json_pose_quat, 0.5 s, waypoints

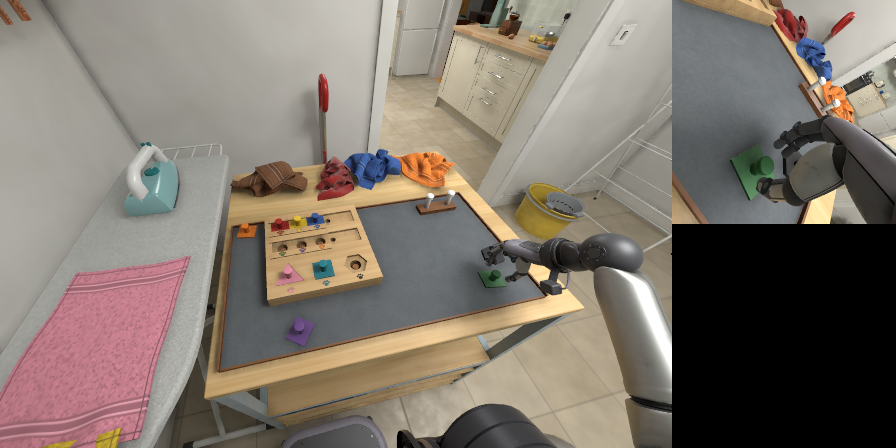R 355 -467 906, 0 0 -100, 98 18 0, 36, tips 12 15 104, 20 64 106, 5 63 105, -8 34 55. Base. Head -12 47. Camera 128 -20 1402, 67 -15 -73, -21 -98 0
{"arm": {"position": [0.355, -0.467, 0.906], "rotation": [0.000, -0.642, -0.767, -0.001], "gripper": 0.036, "thumb": [0.012, 0.015, 0.104], "index": [0.020, 0.064, 0.106], "middle": [0.005, 0.063, 0.105], "ring": [-0.008, 0.034, 0.055]}, "base": [0.000, 0.000, 0.000], "head": [-0.216, 0.816]}

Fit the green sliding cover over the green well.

{"arm": {"position": [0.356, -0.466, 0.900], "gripper": 0.026, "thumb": [0.012, 0.020, 0.104], "index": [0.020, 0.058, 0.106], "middle": [0.005, 0.058, 0.105]}}
